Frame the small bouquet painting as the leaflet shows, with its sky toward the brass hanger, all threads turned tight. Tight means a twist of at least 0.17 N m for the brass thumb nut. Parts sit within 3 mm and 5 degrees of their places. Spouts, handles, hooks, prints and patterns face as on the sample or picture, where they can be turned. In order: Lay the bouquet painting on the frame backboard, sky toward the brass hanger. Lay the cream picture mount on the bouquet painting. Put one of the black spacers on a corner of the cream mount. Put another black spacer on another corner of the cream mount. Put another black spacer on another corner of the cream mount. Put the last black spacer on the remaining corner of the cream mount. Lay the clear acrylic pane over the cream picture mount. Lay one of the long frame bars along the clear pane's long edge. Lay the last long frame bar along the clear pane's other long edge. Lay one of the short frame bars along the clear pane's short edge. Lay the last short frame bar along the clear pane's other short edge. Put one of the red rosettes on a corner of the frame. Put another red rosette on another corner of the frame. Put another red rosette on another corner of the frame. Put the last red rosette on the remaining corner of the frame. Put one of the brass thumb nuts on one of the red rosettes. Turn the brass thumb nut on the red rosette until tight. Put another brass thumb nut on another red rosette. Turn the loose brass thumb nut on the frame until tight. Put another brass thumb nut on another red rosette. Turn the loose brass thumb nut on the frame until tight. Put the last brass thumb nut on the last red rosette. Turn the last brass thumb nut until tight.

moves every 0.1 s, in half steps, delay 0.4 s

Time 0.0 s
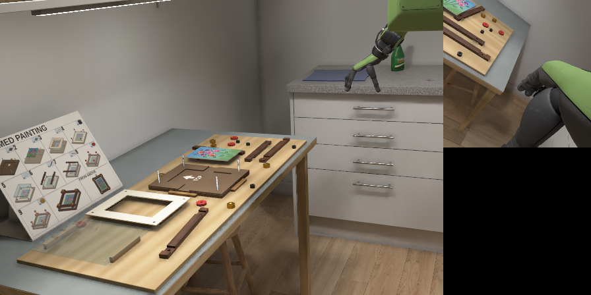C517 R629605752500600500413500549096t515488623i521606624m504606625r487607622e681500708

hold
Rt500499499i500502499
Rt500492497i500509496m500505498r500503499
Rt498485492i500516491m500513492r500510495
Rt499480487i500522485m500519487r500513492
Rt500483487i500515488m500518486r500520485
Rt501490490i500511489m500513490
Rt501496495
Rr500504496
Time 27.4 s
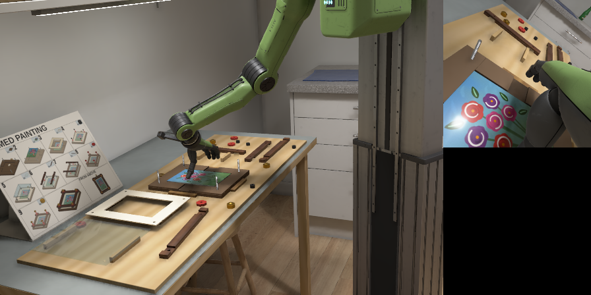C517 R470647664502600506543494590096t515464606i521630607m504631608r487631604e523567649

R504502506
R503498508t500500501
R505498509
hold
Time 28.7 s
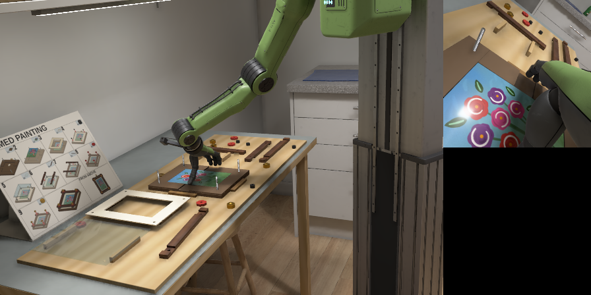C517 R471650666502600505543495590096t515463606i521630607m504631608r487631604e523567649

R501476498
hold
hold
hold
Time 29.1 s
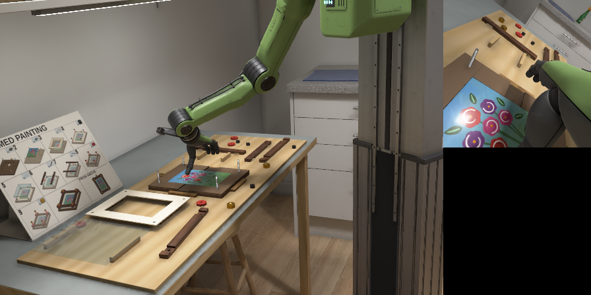C517 R471639665503599510543490590096t515463606i521630607m504631608r487631604e525566653

Ri500499501m500500501
Rt500505505i501494506m500496504r500491505
Rt501512511i502483514m501489510r499458511
Rt501519514i502480514m502483513r501420489
Rt500519512i502482511m502481513r502423465
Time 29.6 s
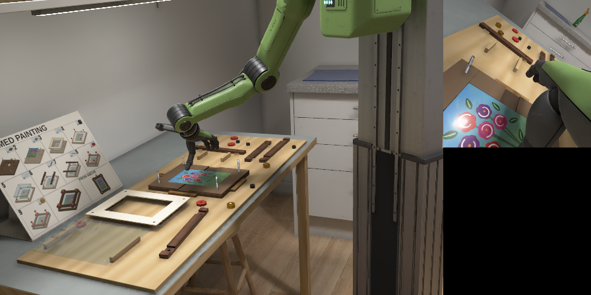C517 R471637665503599511543489590096t515463606i521630607m504631608r487631604e525566654

Rt501514507m501485509r503453456
Rt499507503
Ri500498501r501497489
Rt499501500m500499500r500499494
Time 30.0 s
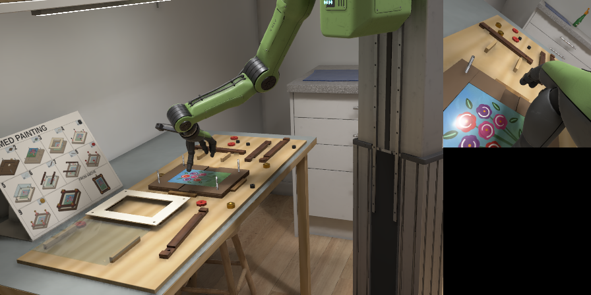C517 R471637665503599511543489590096t516481620i523611622m506615621r488555598e525566654

R500488500502500501500t500508502i500492502m500491500
R500468500503498499500t500513501i500488501m500488499r500500497
R500456500504496500500t500514502i500487501m500488500
R503454499504494500500t500510500i500490499m500488500
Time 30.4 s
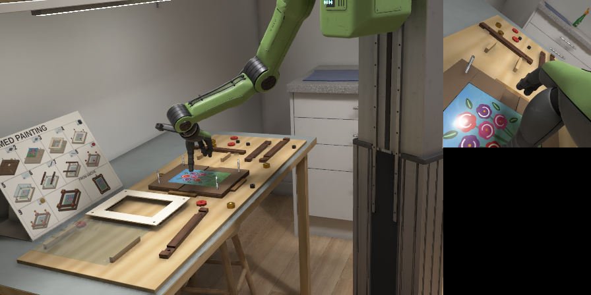C517 R471637665503599511543489590096t515487623i524606624m506606626r490540569e525566654

R503466499i500489499m500487500
Rt500502498i500489500m500488500
R502496501t500509499i500494500m500495500
Rt500501500i500499500
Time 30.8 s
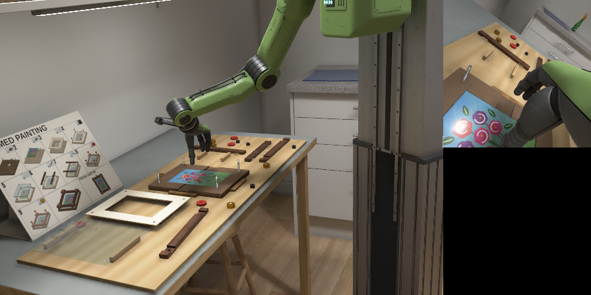C517 R471629665503599513540487590074t515503626i524591626m506593625r490540566e526565657

R500500500t500507500i500496500m500497500r500500499
Rt500503500i500498500m500498500r500500499 B499500501
Rt500506500m500498500 B490500511
Rt501514499i499494500m500493499r500500498 B476499528
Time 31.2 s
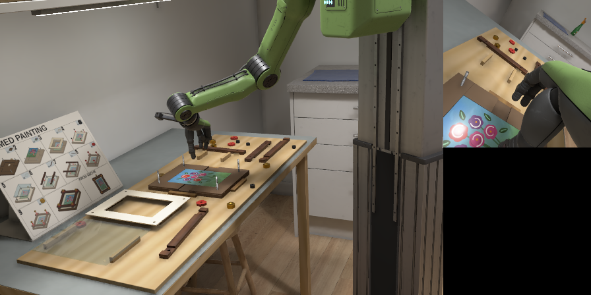C517 R471627665503599514540486591059t515509624i524582625m506582625r490540566e527565658

Rt500503500i500499500m500498500r500500501 B463499543
Rt500499500i500501500m500501500r500500501 B459498545
R507496503 B466499538
B482500521
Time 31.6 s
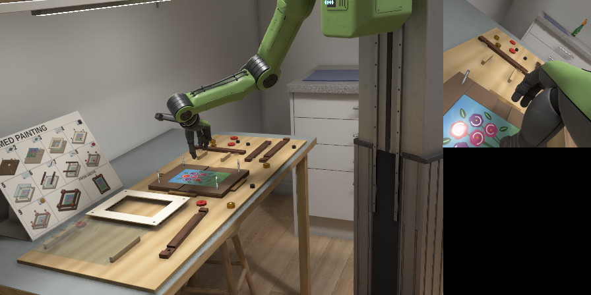C517 R471627662503599514536485592050t515515624i524579625m506579625r490540565e528565658

B496500510
B501500516
B501500532
B501500547
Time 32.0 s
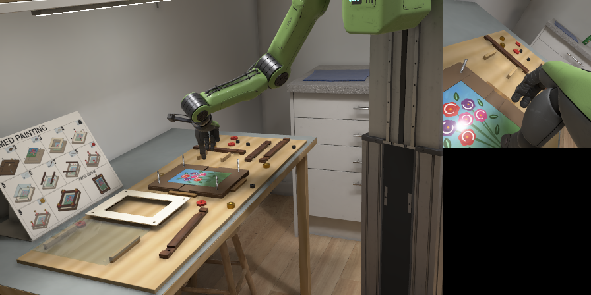C517 R479626657500599514526486596051t515514624i524580625m506580625r490540566e534565658

B500500558
R503498499 B500500566
B500500571
R497502497 B500500572
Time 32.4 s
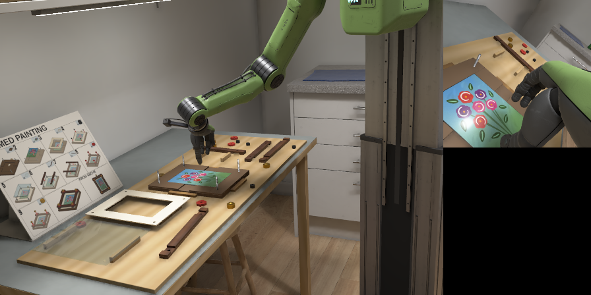C517 R473627645500599514518486597051t515514624i524580625m506580625r490540566e529565651

B500500569
R503498500500498500500 B500500563
B500500553
R500500503500500500500 B500500541
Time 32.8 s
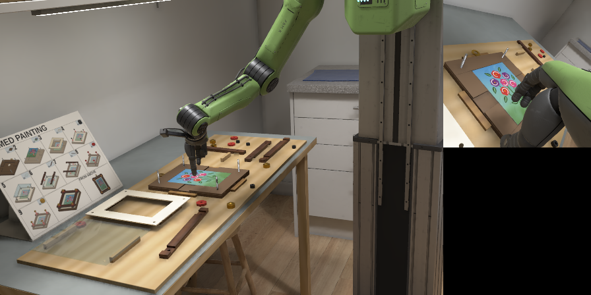C517 R469627616497599514498486599051t515514624i524580625m506580625r490540566e522565633

B500500527
B500500512
hold
R501500502
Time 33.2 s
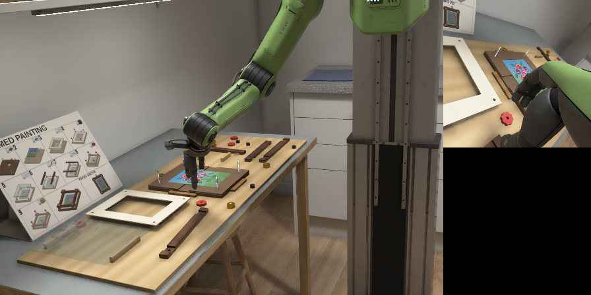C517 R470627593495599513481486597051t515514624i524580625m506580625r490540566e519565619

hold
hold
hold
R489504505497492499500
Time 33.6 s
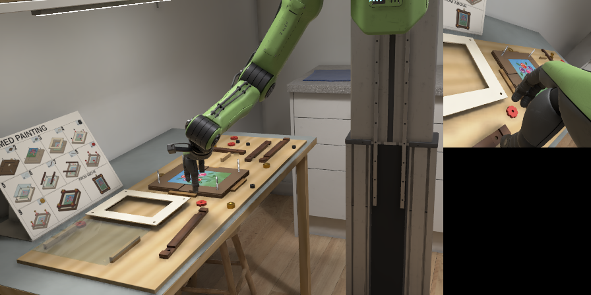C517 R470627590495599513479486597051t515514624i524580625m506580625r490540566e519565617

R479510511497482499500
R470512517496472498500
R466514517494466499500
R463514517496464500500
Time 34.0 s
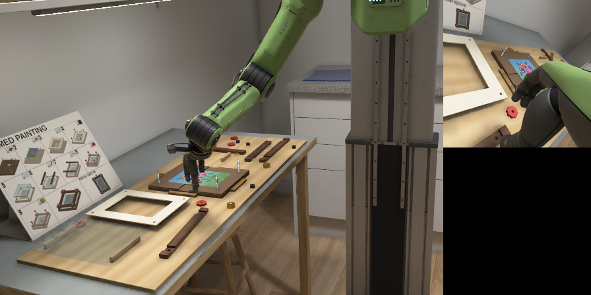C517 R469627590494599513477486596051t515514624i524580625m506580625r490540566e519565618

R465512516497464499500
R468508513497464499500
R469506511497464499500
R472506511500464500500
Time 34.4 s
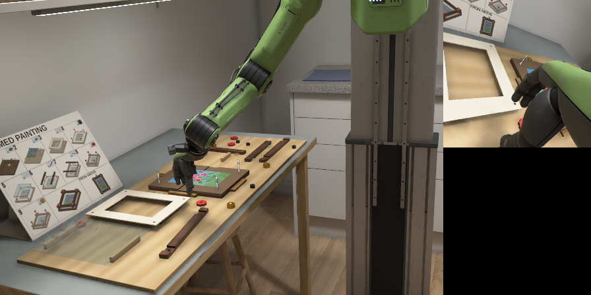C517 R462630594493599508455490589051t515514624i524580625m506580625r490540566e518563625

R475506509502464499500
R477504508502464499500
R479506504500466500500
R482512505499468498500
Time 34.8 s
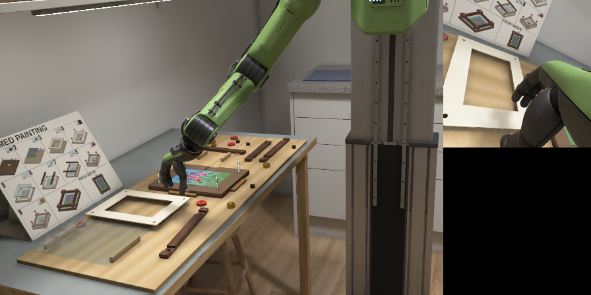C517 R455632596492600505433491573051t515514624i524580625m506580625r490540566e516560632

R483518504501470497500
R489530502500478496500
R494536502498488494500
R498524501498494497500
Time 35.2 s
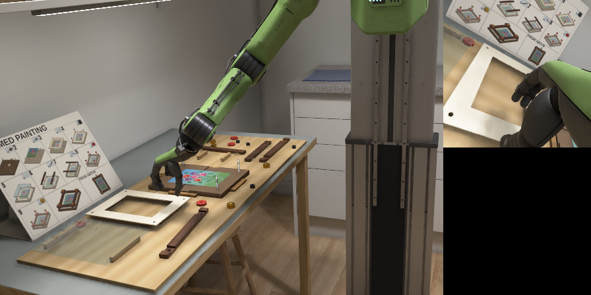C517 R450634597492600503416492553051t515514624i524580625m506580625r490540566e515557637

hold
R501500502500500500500
hold
hold
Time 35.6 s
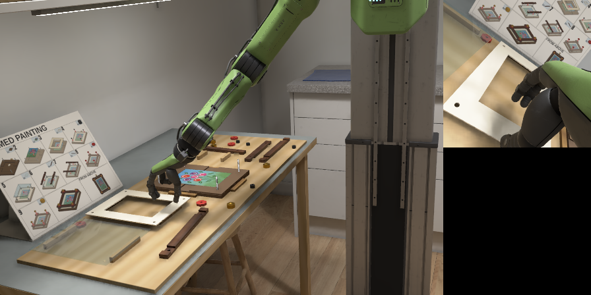C517 R449640598495600502410495543051t515514624i524580625m506580625r490540566e516558636

R502512503499500498500
R505524508498500497500
R505530508500502496500
R504532502500500496500
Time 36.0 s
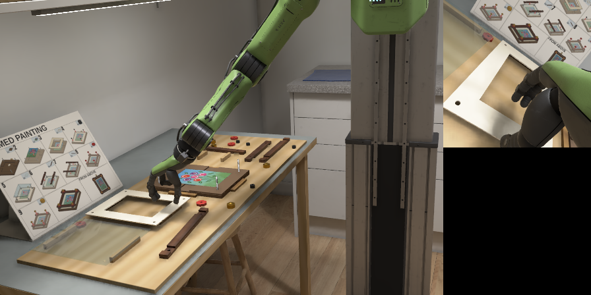C517 R449640598495600502410495543051t515514624i524580625m506580625r490540566e516558636

R502526499498500497500
R500518500499500498500
R500510500
hold
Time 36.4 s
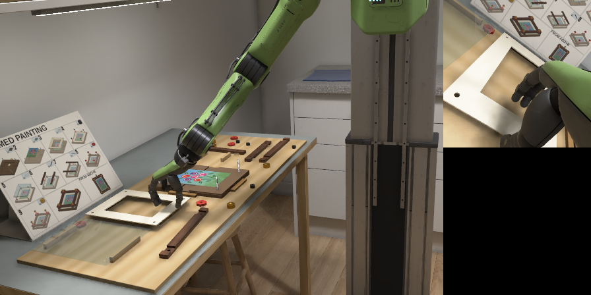C517 R450647599498600501410498543051t515514624i524580625m506580625r490540566e517560634

hold
R500498500500500500500t500504500i500496500m500496500
Rt500512500i500488500m500488500
Rt500512500i500488500
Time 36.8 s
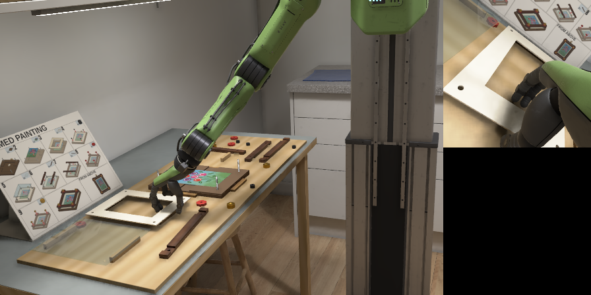C517 R450649599500600500410499543051t515514624i524580625m506580625r490540566e518561632

Rt500511500i500489500m500489500
Rt500502499i500500499m500500499
Rt501511497i499497499m500497498r500500498
Rt502520495i499494498m500494497r500500497
Rt502520495i499491498m500492497
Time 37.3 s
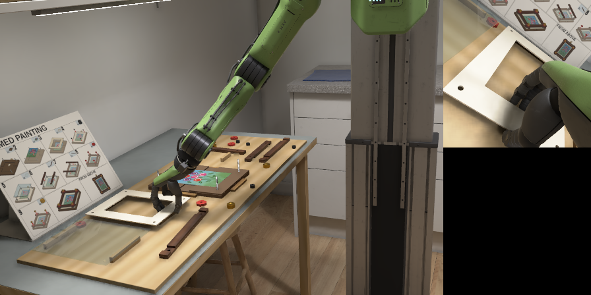C517 R450649599500600501410499543035t515521625i524571626m506571626r490540566e518561632

R500498500t502520495i499488498m500489497r500500497
R500482500499500503500r500500497
R500462500502500506500t501520495m499489497
R500442500504500509500i498488497r500500497
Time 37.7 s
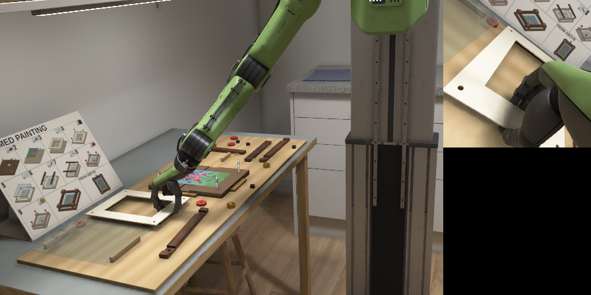C517 R450649599500600501410499543033t515523624i524571625m506571625r490540564e518561632

R500430500505498511500
R502438499504498509500r500501497
R504454500504500507500
R504476500502500503500
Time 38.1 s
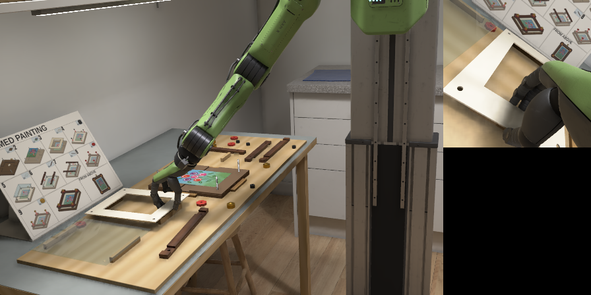C517 R449644599497600501410496543033t515523624i524571626m506571625r490540561e516558637

R502492499i499489497r500501498
hold
hold
hold
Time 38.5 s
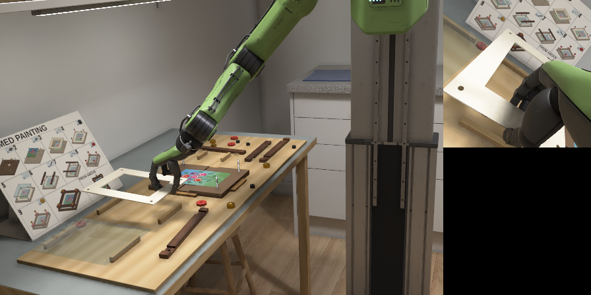C517 R450632599490599504410490542033t515523624i523570626m506571625r490541557e514553643

R507488496501504502500
R514474489501510502500
R521464484500516504500
R525458484500518504500
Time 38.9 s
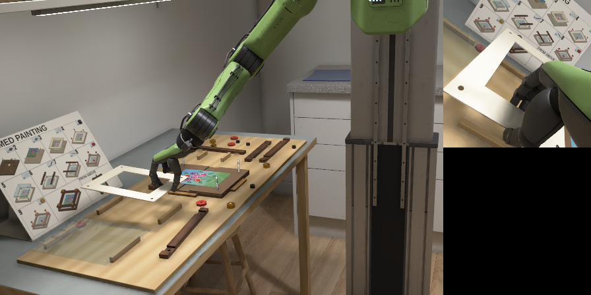C517 R450632599490599504410490542033t515523624i523570625m506571625r490542556e514553643

R523462488502516503500
R517472494502512503500
R509486496
hold
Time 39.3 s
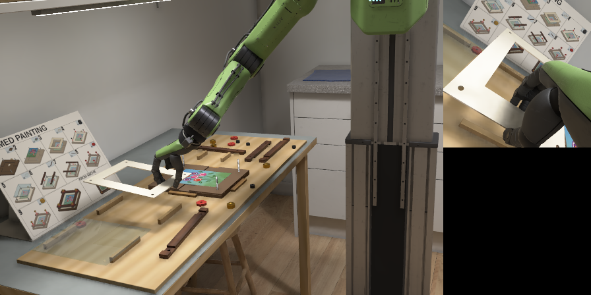C517 R453626597489599505414488550033t515523624i523570625m506571625r490542556e514553642

hold
hold
B500500495
B500500481
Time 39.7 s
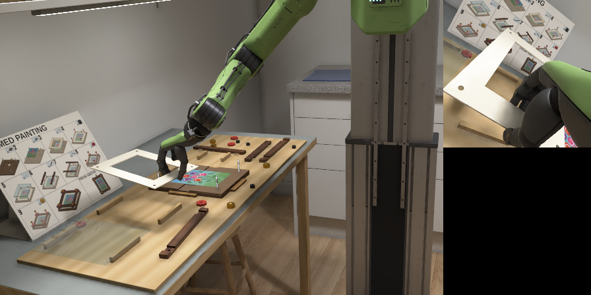C517 R456621595488599506418486556033t515523624i523570625m506571625r490542556e514553642

R501498502 B500500463
R501498504 B500500452
B500500453
B500500465
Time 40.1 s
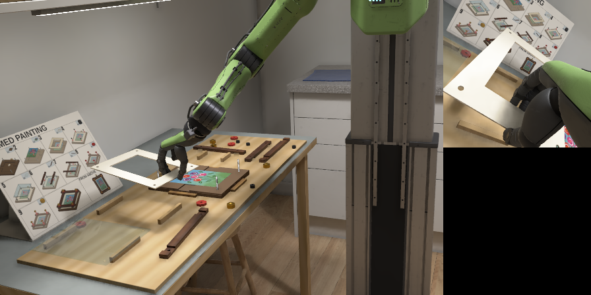C517 R456621598488599507419486557033t515523624i523570625m506571625r490542556e514553644

B499500484
B494500501
R500498497 B485500511
B474500516
